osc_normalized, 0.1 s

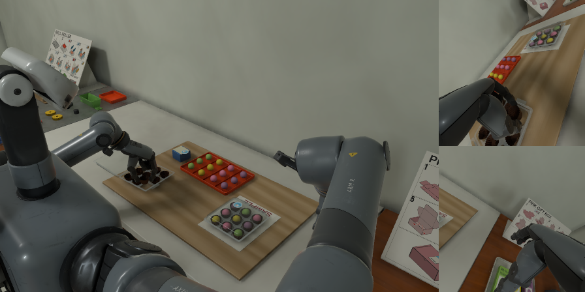R 481 -326 242, -1 0 -100, 99 -13 -1, 96, tips 17 -13 122, 29 106 123, 6 107 125, -18 107 121. L 442 328 56, -1 0 -100, -90 44 1, 15, tips 16 -23 123, 25 -66 125, 6 -44 72, -13 -41 64. Camera -87 -590 750, 60 63 -49, 72 -69 -1

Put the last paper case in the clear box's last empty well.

[0.000, 0.000, 0.000, 0.000, 0.000, 0.000, -1.00, 0.000, 0.000, 0.000, 0.000, 0.000, 0.000, 0.000, 0.000, 0.000, 0.000, 0.000, 0.000, -0.001, 0.003, -0.022, 0.000, 0.000, 0.000, 0.74, 0.000, 0.000, 0.000, 0.000, 0.000, 0.000, 0.000, 0.000, 0.000, 0.000, 0.000, 0.000]
